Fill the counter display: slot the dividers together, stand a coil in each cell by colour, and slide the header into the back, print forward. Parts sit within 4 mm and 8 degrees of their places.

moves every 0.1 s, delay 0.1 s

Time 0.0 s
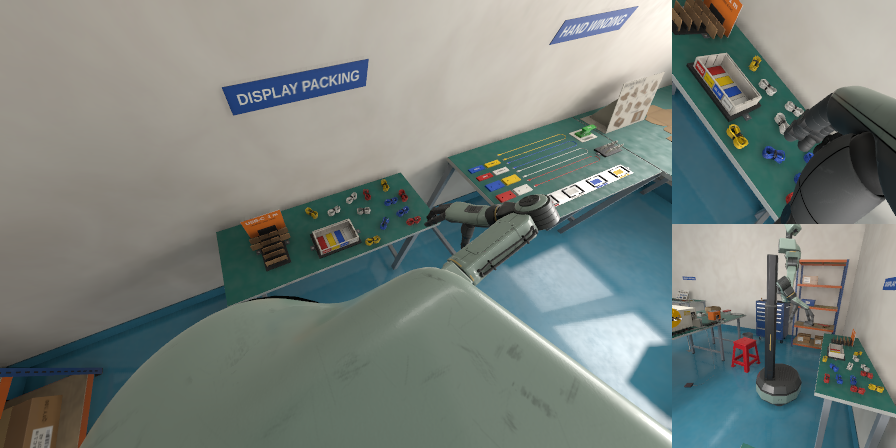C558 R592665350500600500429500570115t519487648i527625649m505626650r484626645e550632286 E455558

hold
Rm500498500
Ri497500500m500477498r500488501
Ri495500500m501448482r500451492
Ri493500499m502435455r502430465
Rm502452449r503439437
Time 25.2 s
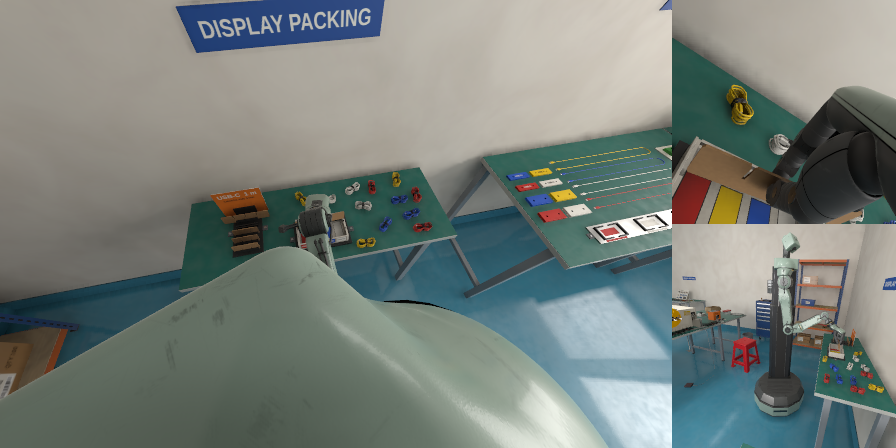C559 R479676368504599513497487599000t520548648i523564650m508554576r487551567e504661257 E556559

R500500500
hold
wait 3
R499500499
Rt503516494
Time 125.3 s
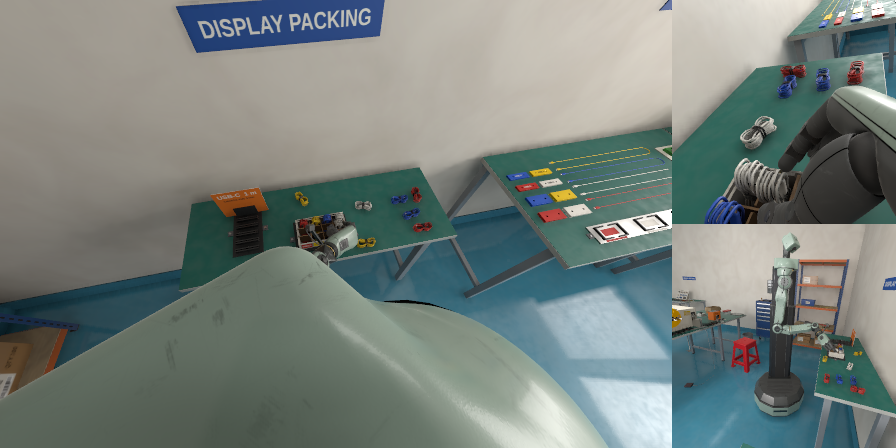C559 R501685365482564574597499525021t519528649i520584650m508552583r486549574e513662233 E556559

R502494501m500501504r500500504
R502494501
R502494500m500501502
R501492500500499499500r500500501
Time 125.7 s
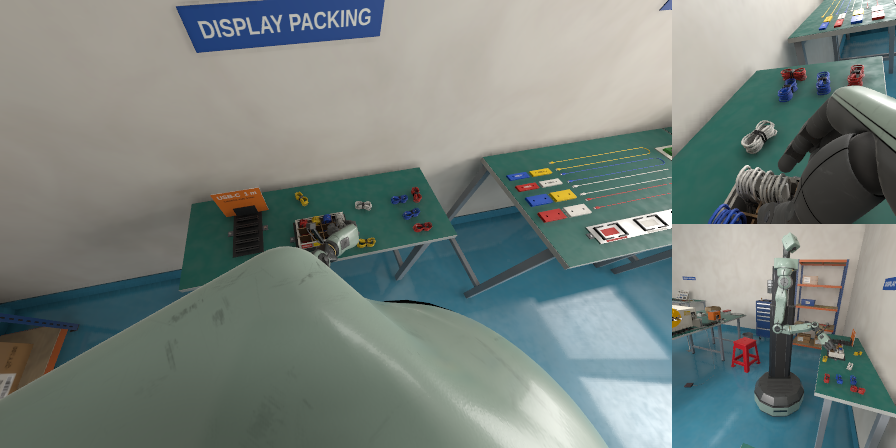C559 R502682365482564574597499524021t519528649i520584650m508552588r486549579e512662233 E556559

R501487501498498497500
R502483504496497494500
R506482509492494486500
R510483513487491479500t500501500
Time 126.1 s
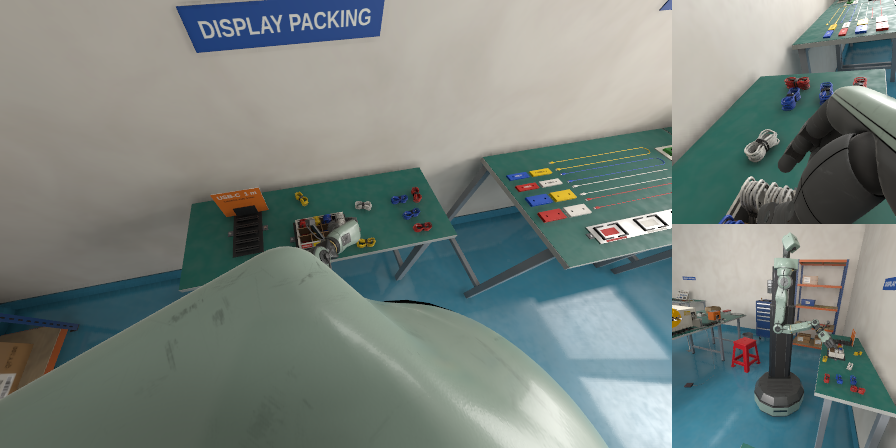C559 R503676366484569571595493529021t519528649i520584650m508553590r486549580e511662237 E556559

R516485518485490477500t500498500i499503500
R523487522484490477500
R528490524484491477500
R533492527483491476500
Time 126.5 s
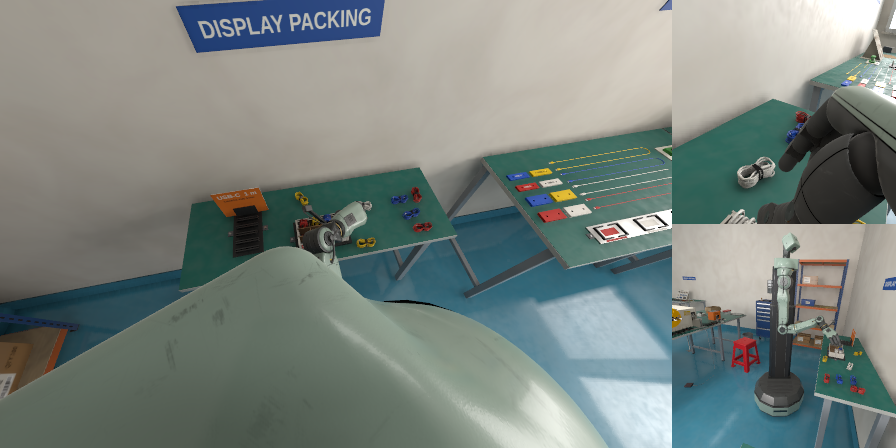C559 R512670374502586551583470547024t519526649i519587650m508553590r486549580e507662251 E556559

R537494529483490476500
R540497531483488477500
R543500532483486477500
R544502531485483477500
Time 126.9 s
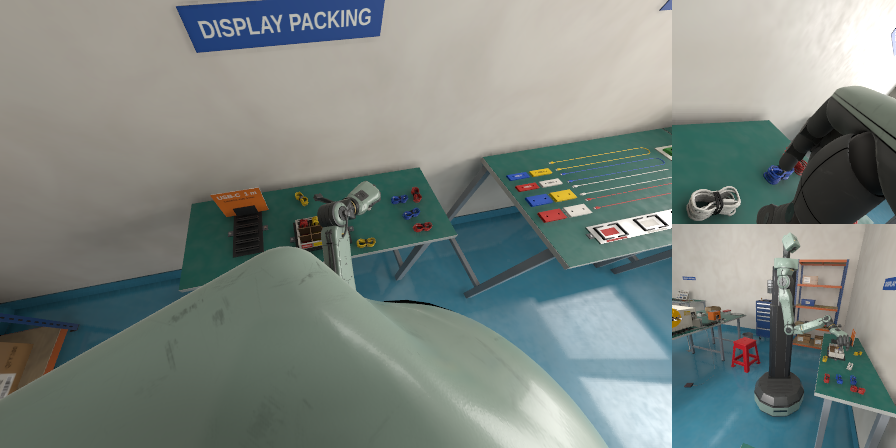C559 R530669387528591530560460569025t519526649i519587650m508553590r486549580e507659268 E556559

R544505530486481478500
R541509528486480478500
R538512526487480478500
R533516522488480477500
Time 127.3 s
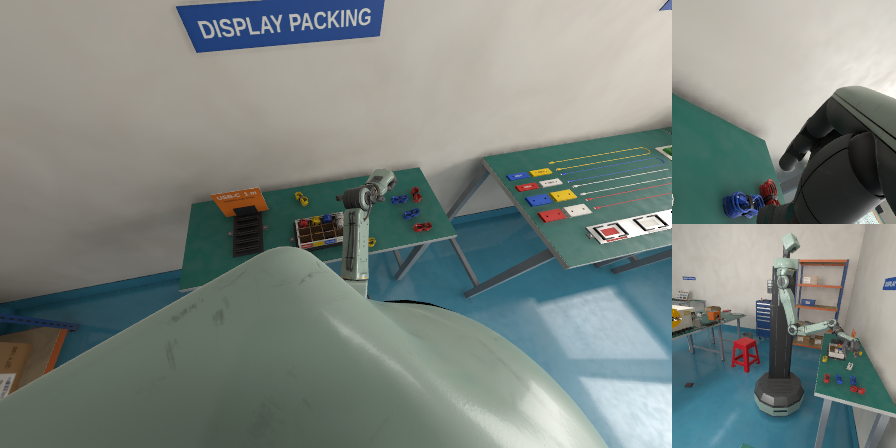C559 R550671400551584520523464591025t519526649i519587650m508553590r486549580e512656278 E556559

R527519518489480477500
R518521512490484481500
R509521507493490487500
R503516503497494492500
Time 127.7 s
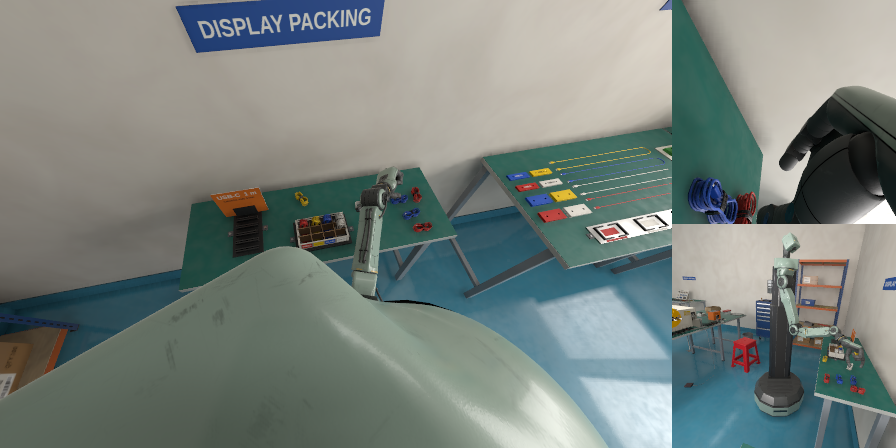C559 R561679407569569522489479597025t519526649i519587650m508553590r486549580e514655280 E556559

R500507500
hold
hold
R500502500
